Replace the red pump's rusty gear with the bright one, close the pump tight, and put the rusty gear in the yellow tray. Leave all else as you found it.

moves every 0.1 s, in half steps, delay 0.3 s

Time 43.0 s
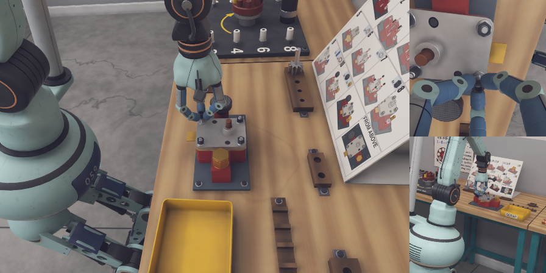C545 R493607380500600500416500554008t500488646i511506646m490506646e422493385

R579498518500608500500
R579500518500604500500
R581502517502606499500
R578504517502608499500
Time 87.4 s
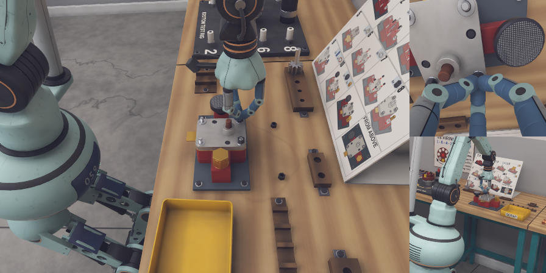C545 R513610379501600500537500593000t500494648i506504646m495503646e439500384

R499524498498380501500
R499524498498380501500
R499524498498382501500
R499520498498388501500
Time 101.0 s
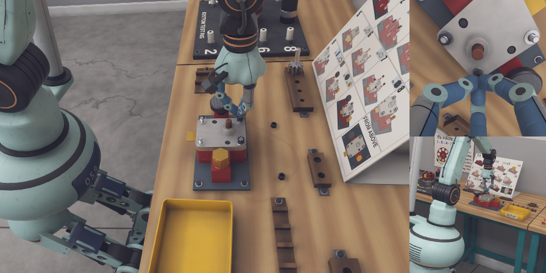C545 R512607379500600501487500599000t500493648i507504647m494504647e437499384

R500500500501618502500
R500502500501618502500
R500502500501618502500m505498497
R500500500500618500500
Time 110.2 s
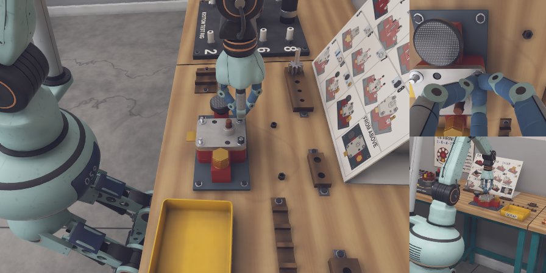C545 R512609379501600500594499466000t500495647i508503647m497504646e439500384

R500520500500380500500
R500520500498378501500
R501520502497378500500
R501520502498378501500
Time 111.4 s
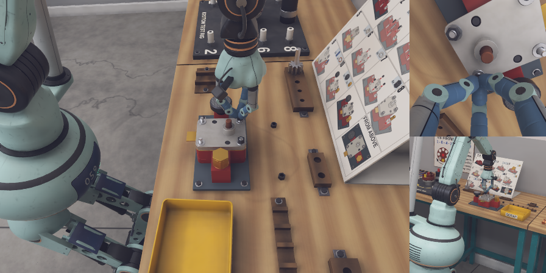C545 R513609379501600501429500571000t500495647i508504647m497504646e439500384

R500482500t500513493
R500488500500498500500i484492490
hold
hold
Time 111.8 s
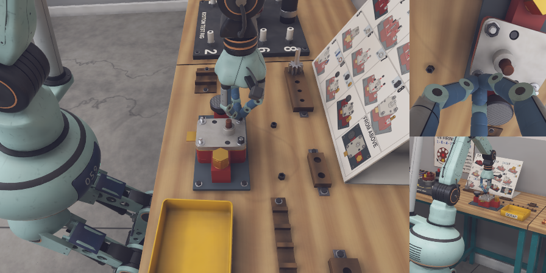C545 R513607379501600501404500529000t500494647i508503647m496505647e437499384

R500500500500546500500
R500498500501592502500t500508495i489495493m509493493
R500498500501606502500t500497498i499500497m498499498
R500500500501608502500t500489499i507505499m489504500
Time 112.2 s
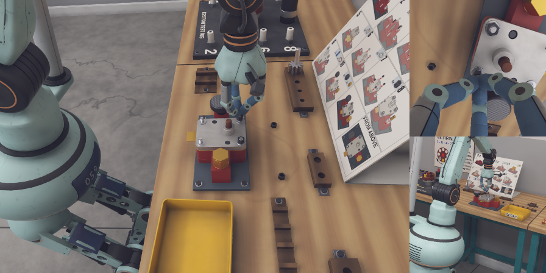C545 R513607379500600500406500533000t500494647i508503647m496505647e437499384

R500500500501610502500t500488500i508506500m488505501
R500498500500602500500t500491500
R500498500498564501500
R500500500500524500500t500500499i501501500m499501500
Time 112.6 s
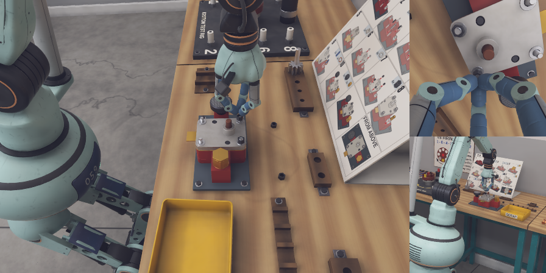C545 R512606379500600501468499595012t500485647i512507646m489507646e437499384

Rt500501500
hold
R500502500500498500500
R500514500500490503500
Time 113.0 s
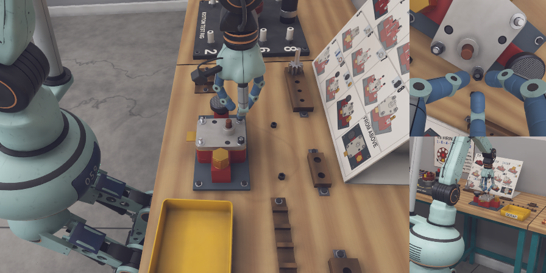C545 R513606379501600500496500600020t500482646i516509647m484509647e437499384

R500526500500484503500
R500526500500488500500
R498522501500494500500
R498512501
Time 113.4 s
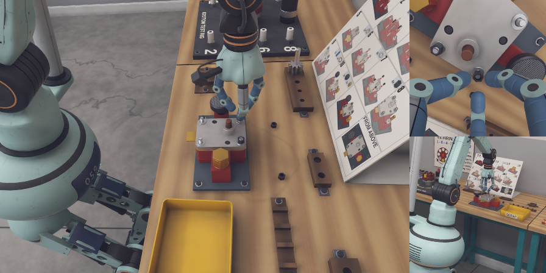C545 R512608379500600500491500600020t500482646i515509646m485509647e439500384

hold
R502500499
hold
R500500500
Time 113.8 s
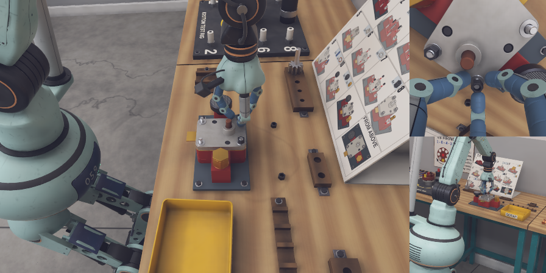C545 R512612379499600500487500599020t500482646i515509646m485509647e440501384

hold
Rt500505500i496498500m505497500
hold
Rt500505500i496498500m505497500
Rt500505500i496497500m505497499
Rt500499500i496497500m501499499
Rt500502499i499499499m503498498
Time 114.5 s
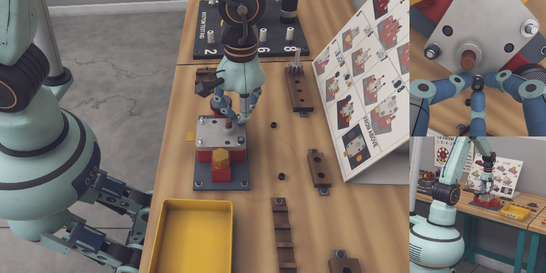C545 R512612379499600500487500599012t500487647i512507647m488507647e440501384

Rt500505497i495497497m507495496
Rt500508496i493496495m510494495
R500500500500484500500t500507497
R500500500500456500500
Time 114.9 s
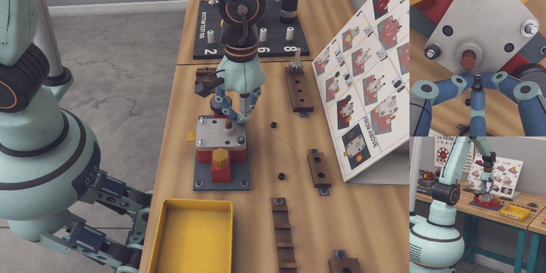C545 R512612379499600500487500599010t500487647i511506647m488507647e440501384

R500500500500436500500
R500498500500430500500t500507497
R500498500499430498500t500508497i492496496m510494495
R500498500500430497500t500509496i491495495m511493494
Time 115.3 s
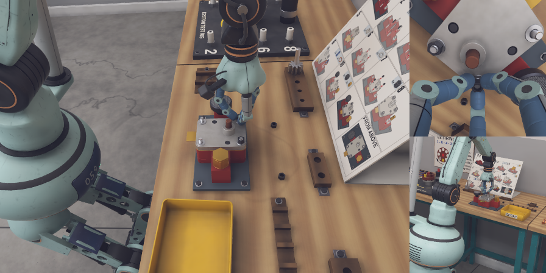C545 R512612379499600500459499591009t500488647i510506646m489506647e440501384

R500498500500446500500i490494494m512493493
R499498498500476500500
R500498500500494500500t500508496i492495496m510494494
R500496500t500506497i494496497m508495496
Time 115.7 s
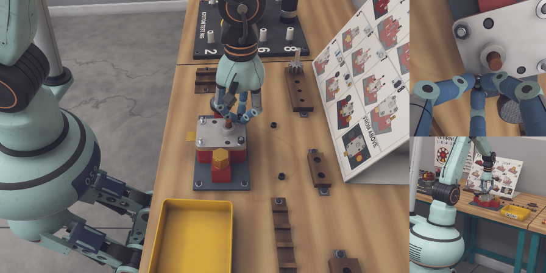C545 R512611379500600500423500564008t500488647i510506646m489506647e440501384

hold
hold
hold
R500496500
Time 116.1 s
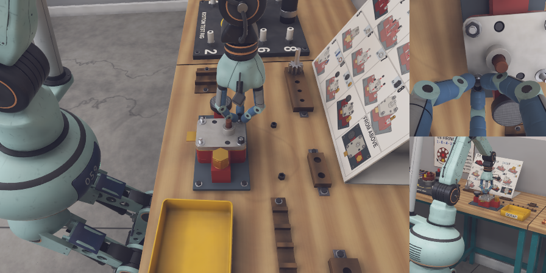C545 R512611379500600500419500559009t500488647i511506646m489506647e440500384

R500488500500506500500
R502474499500534500500
R507466499500566500500
R524472498501588502500t500507496i493496496m509494495
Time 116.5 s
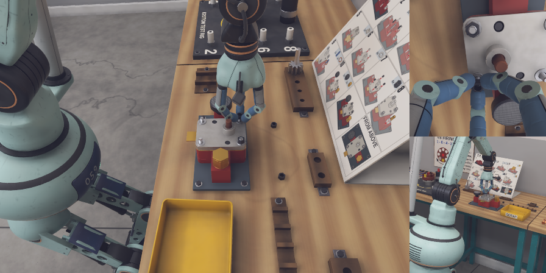C545 R512610379500600500420500560009t500488647i511506646m489506647e439500384

R543484496501602502500t500508496i492496495m510493494
R553496493500606500500t500509496i490495495m511493494
R558502492500608500500t500509496m512492493
R552510494500608500500
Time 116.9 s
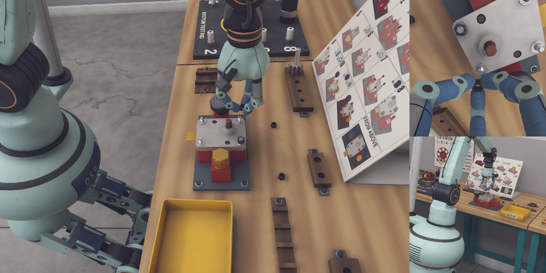C545 R516604378500600500462500592008t500488646i511506646m489506647e441501384

R543520496500606500500
R533530496500606500500m512493493
R523538497500608500500
R514548499500606500500
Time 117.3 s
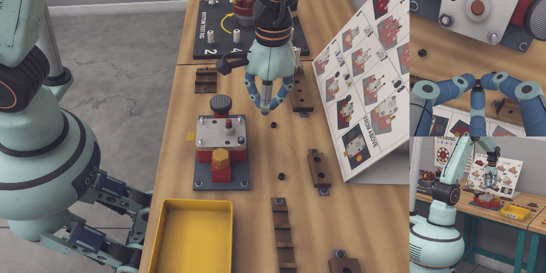C545 R528605377500600500542500591008t500488646i510506646m489506647e450507383

R507554499500606500500
R503560500500608500500
R502562499500606500500
R500550500500586500500
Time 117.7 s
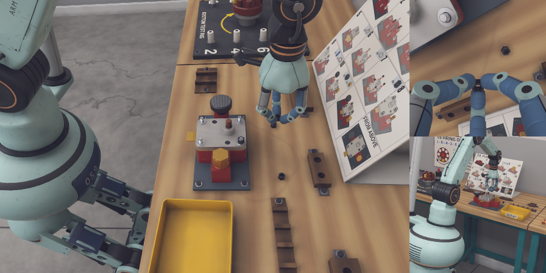C545 R533615377499600500594501533008t500488646i510507646m490506647e456512382

R500536500500566500500
R500520500500536500500
hold
R498502501502502499500
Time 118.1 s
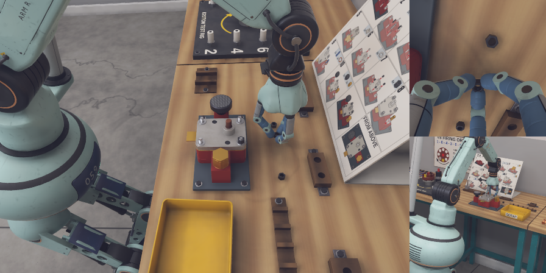C545 R533627377499600500593501462008t500488646i510507646m490506647e461516382

hold
hold
R500500500500500500500
hold
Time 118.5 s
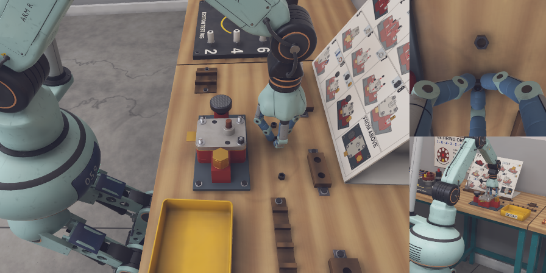C545 R533628376500600500588500452008t500488646i511506646m490507647e461516382

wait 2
Rt500508496i491495495m509493495
Rt500503498i496498498m504497498
Rt500499500i501500500m499500500
Rt500497500i502501500m498501500
Rt500496500i504503500m496503500
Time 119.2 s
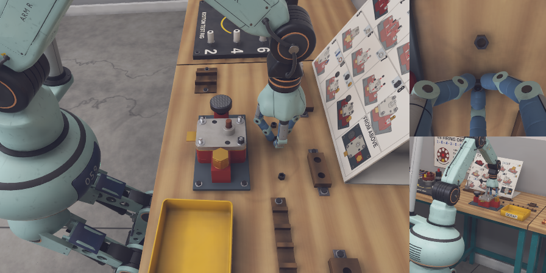C545 R533628376500600500588500452008t500488646i511506646m490506647e461516382

hold
Ri502501500m497502500
Rt500499500m497501500
Rm498501500
